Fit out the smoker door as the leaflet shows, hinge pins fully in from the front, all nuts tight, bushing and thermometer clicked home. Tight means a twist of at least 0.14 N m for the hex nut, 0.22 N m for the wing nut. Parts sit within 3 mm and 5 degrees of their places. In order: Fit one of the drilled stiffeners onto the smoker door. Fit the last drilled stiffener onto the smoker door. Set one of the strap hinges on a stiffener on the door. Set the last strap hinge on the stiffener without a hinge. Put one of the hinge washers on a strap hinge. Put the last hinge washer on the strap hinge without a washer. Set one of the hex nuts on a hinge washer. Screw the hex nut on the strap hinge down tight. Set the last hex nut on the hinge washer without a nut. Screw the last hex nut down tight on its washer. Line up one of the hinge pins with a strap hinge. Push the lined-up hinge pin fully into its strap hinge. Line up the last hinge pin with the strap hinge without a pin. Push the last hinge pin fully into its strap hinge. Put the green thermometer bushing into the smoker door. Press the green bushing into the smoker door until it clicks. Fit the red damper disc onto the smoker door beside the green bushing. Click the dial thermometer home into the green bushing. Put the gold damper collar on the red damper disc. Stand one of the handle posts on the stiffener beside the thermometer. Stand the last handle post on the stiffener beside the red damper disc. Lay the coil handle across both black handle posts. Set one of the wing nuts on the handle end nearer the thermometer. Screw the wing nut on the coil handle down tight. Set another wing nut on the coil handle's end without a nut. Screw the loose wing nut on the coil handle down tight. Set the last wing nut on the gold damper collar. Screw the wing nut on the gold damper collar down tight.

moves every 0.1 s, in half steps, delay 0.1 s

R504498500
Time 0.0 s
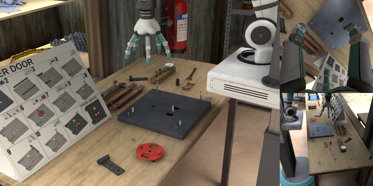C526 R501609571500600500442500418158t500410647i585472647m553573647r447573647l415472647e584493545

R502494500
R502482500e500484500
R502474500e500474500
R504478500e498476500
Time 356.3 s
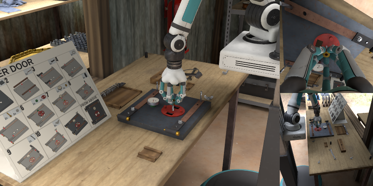C526 R527654550500600500411499454017t500484646i515495646m509513646r489514646l485495646e574502568

R502504500500500498500
R502506500
R502506500
R502506500
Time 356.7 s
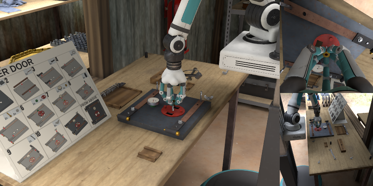C526 R527655550501600500411501454017t500484646i515495646m509513646r489514646l485495646e573503567

R502506500
hold
hold
R502498502i492503496m496492496r504493496l510504495
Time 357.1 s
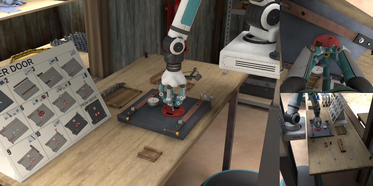C526 R527657550501600500411501454017t500484646i515495646m509513646r489514646l485495646e572504567

hold
hold
R502506500
R502516500500500502500
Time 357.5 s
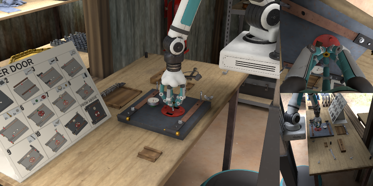C526 R527657550501600500411500454017t500484646i515495647m509513647r489514646l485495647e572504567

R502518500
R504516502
R502512502
R502508500
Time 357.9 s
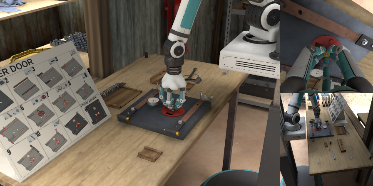C526 R527660550500600500411500454017t500484646i515495647m509513647r489514646l485495647e569506566

hold
hold
hold
R502498502t500504498i495502497m497495497r503496498l506502497
R502498502500502500500t500501500i499500500m500499500r500499500l501500500
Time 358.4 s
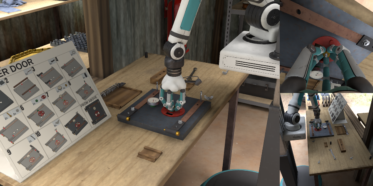C526 R527662550500600500411500454017t500484646i515495647m509513647r489514646l485495647e569507565

Rt500499500i501500500m500501500r499500500l499500500
R502496500500500500500m500501500r499500500
R502486500t500499499i501500499m501501499r499501499l499500499
R502472500t500499500
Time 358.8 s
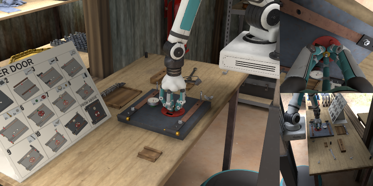C526 R527661550500600500411500454020t500482646i516494647m510515647r488515647l483495647e569507566

R502452500t500497500i502499500m502502500r499502500l498499500
R502442500t500498500i502499500r499502500l498499500
R502462502i503499500l497499500
R504486502m501501500
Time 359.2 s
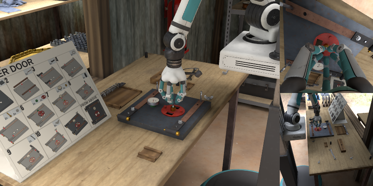C526 R527652550500600500411500454025t500480646i518494646m512516647r488516646l481494647e575501568

R502498500
hold
hold
hold
B503502500
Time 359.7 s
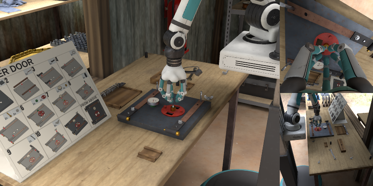C526 R527651550500600500411500454026t500480646i520493646m512517647r487517646l480493646e576501568

B513508500
B526515501
B536521501
B539523501
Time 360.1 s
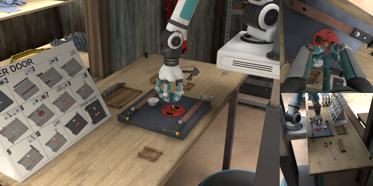C526 R522651549499600500411499454026t500480646i520493646m512517647r487517646l480493646e570501568

B536521501
B527516501
B513508500
hold
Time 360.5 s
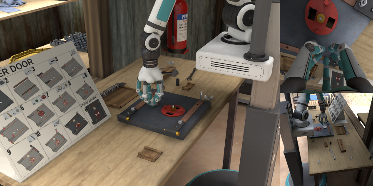C526 R502652550500600500411500454026t500480646i520493646m512517647r487517646l480493646e552501568

hold
hold
hold
hold
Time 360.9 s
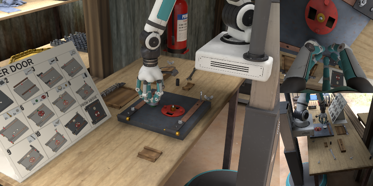C526 R504651550500600500411500454026t500480646i520493646m512517647r487517646l480493646e552500568

hold
hold
hold
R503474534500510500500t500496500i503499500m502502500r499502500l497499500
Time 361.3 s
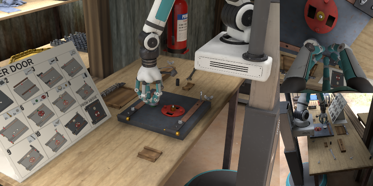C526 R503651550500600500411500454026t500480646i520493646m512517647r487517646l480493646e552501568

R502454570500520500500t500493500i506498500m504505500r497505500l495498500
R501464602500524500500
R502488619500526500500
R499498624500526500500
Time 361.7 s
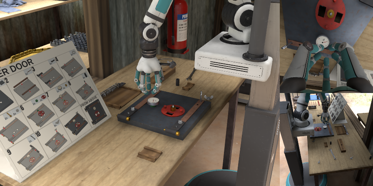C526 R503645563500600500407500464035t500474646i524492646m515520646r485520646l476492646e557497576

R499500626502526500500l499500500
R501500629502526500500
R501500629502526500500
R501498627502528500500
